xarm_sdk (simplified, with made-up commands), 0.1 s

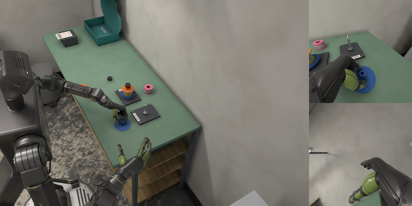R 418 -285 408, 33 94 3, 86 -32 40, 96, tips 15 -12 123, 21 106 124, 4 106 125, -13 107 122, -28 104 102. L 489 147 26, 6 -55 -83, -99 -11 0, 16, tips 15 -24 125, 15 -66 126, 7 -44 74, -10 -40 66, -21 -39 59. Base. Camera 228 -889 1301, 28 63 -72, 94 -35 6
right.set_servo_cartesian([417.6, -285.3, 408.1, 85.1, -66.3, 164.9])
right.set_gripper_position(850)
right.move_thumb(15.0, -12.1, 123.1)
right.move_index(21.1, 105.7, 124.2)
right.move_middle(4.0, 106.4, 125.3)
right.move_ring(-12.5, 106.8, 121.6)
right.move_little(-28.1, 104.4, 102.2)
left.set_servo_cartesian([488.7, 146.9, 25.5, 179.8, -33.7, -83.3])
left.set_gripper_position(146)
left.move_thumb(15.0, -23.5, 124.9)
left.move_index(14.9, -66.3, 125.9)
left.move_middle(6.7, -43.6, 74.3)
left.move_ring(-9.6, -40.2, 66.1)
left.move_little(-21.2, -39.0, 59.2)
base.move(0.0, 0.0, 0.0)

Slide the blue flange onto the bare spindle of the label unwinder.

right.set_servo_cartesian([417.5, -285.2, 408.2, 84.8, -66.3, 165.2])
right.move_thumb(14.9, -12.0, 123.1)
right.move_index(21.1, 105.6, 124.3)
right.move_middle(3.9, 106.3, 125.3)
right.move_ring(-12.6, 106.7, 121.6)
right.move_little(-28.2, 104.3, 102.2)
left.set_servo_cartesian([488.8, 147.0, 26.1, 179.8, -33.7, -83.3])
left.set_gripper_position(71)
left.move_thumb(15.0, -29.5, 124.9)
left.move_index(15.9, -59.3, 125.9)
left.move_middle(6.6, -43.6, 74.4)
left.move_ring(-9.7, -40.1, 65.8)
left.move_little(-20.7, -38.9, 58.9)
base.move(0.2, -0.2, 0.0)
